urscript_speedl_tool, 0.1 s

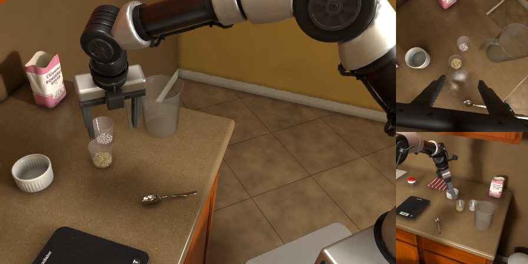R -162 554 637, -10 96 26, 92 -1 38, 88. Camera 728, 3 66 75, 100 -5 0

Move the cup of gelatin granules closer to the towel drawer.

speedl(in_tool([0.087, -0.066, 0.204, -0.02, 0.18, 0.03]), a=5)
rq_move(80)
